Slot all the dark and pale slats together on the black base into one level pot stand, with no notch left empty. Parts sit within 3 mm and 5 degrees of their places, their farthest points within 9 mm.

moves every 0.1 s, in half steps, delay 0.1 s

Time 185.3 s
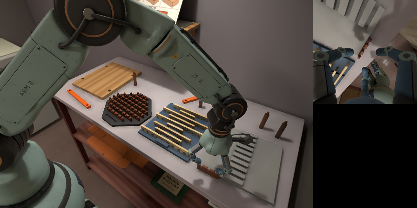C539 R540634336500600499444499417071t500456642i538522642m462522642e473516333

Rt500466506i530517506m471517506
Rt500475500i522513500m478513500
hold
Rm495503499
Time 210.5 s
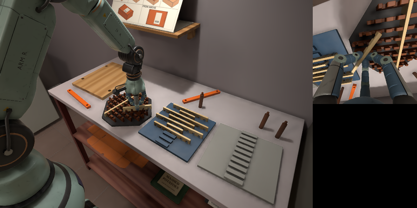C539 R468633417499600499476501597004t500487646i505506645m493506644e436506369

R411500592500440500500
R419504582500446500500
R431508571502454502500
R453506550502466502500
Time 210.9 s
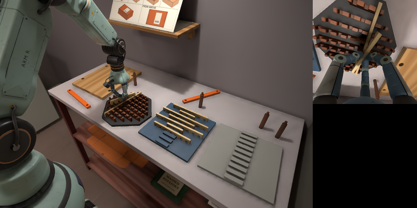C539 R450634436500600499438501578004t500487646i505506645m493506644e428510378

R472502530500480502500
R486500513500492502500
hold
hold
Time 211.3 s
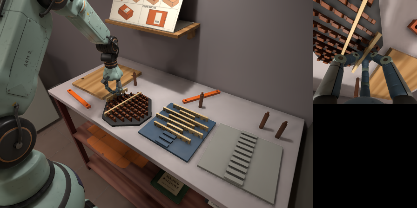C539 R444634442499600499428500569004t500487646i505506645m493506644e427512381

Ri492492494m507495496
R500500500500500498500
R500504500494498493500
R498510500492496489500
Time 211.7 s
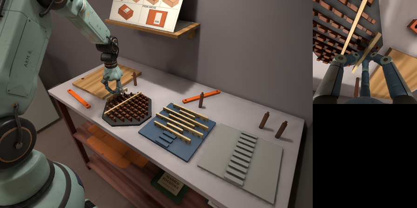C539 R444634442499600499428500569004t500487646i505506645m493506644e427512381

R498516500494496491500
R500518500
R500516500
R500512500
